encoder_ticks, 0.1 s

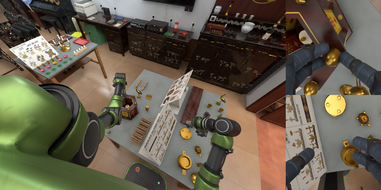R joints -5 1 127 39 -106 115, 464 -127 1146, 17 -2 -99, -9 -100 0, 53, tips 0 -36 145, 12 35 146, -12 34 146. L joints 28 28 62 -6 -63 -168, 590 499 984, -16 -13 -98, 76 61 -20, 16, tips 0 17 145, 12 -15 146, -12 -18 147. Torso joints 822. Base. Head 28 53. Camera 100 37 1820, 53 28 -80, 47 -88 0
1996,2055,3490,2493,846,3352,53,0,-36,145,12,35,146,-12,34,146,2369,2370,2759,1984,1332,134,16,0,17,145,12,-15,146,-12,-18,147,822,0,0,2048,2366,2647

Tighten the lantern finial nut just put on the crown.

1996,2055,3490,2494,846,3352,53,0,-36,145,12,35,147,-12,35,146,2367,2371,2760,1959,1322,203,2,0,16,144,12,-14,145,-12,-17,146,822,0,0,2048,2366,2647
